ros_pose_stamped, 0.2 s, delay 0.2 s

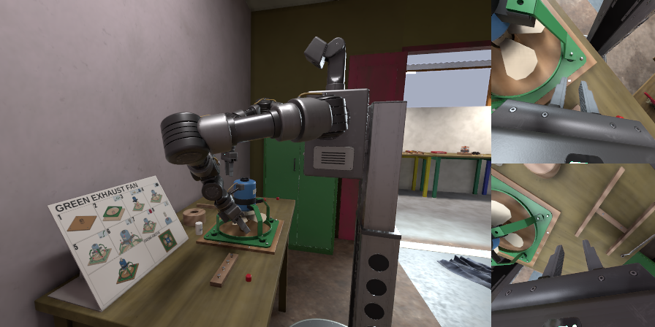R 568 -203 221, 0 0 -100, 76 -64 0, 36. L 341 166 94, -41 -41 -82, -70 71 0, 24. Base. Camera 51 950 459, 34 -93 -14, -94 -34 0
right_pose: {position: {x: 0.5682, y: -0.2033, z: 0.2215}, orientation: {x: 0.907, y: 0.421, z: 0.000, w: 0.001}}
right_gripper: {position: 0.0364}
left_pose: {position: {x: 0.3408, y: 0.1662, z: 0.0942}, orientation: {x: 0.363, y: -0.882, z: 0.117, w: 0.278}}
left_gripper: {position: 0.0239}
base: {forward: 0.0000, left: 0.0000, turn_left: 0.000}

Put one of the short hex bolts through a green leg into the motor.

right_pose: {position: {x: 0.5680, y: -0.2029, z: 0.2214}, orientation: {x: 0.907, y: 0.421, z: -0.001, w: 0.000}}
left_pose: {position: {x: 0.3438, y: 0.2188, z: 0.0848}, orientation: {x: 0.345, y: -0.927, z: 0.050, w: 0.137}}
base: {forward: -0.0001, left: 0.0000, turn_left: 0.000}
